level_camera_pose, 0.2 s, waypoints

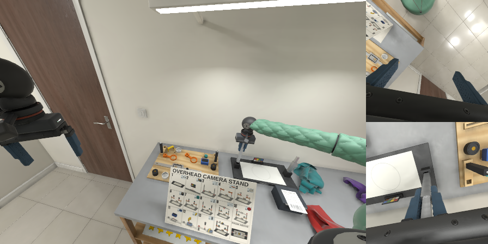R 411 595 645, 0 100 0, -98 0 22, 17. L -371 259 255, 0 100 0, -96 0 -29, 110. Base. Camera 798, 0 50 87, 100 0 0
R603649411500600500402500522017 L407565314500600500404500471110 B500500500

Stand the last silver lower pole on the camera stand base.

R604650411500600500402500522001
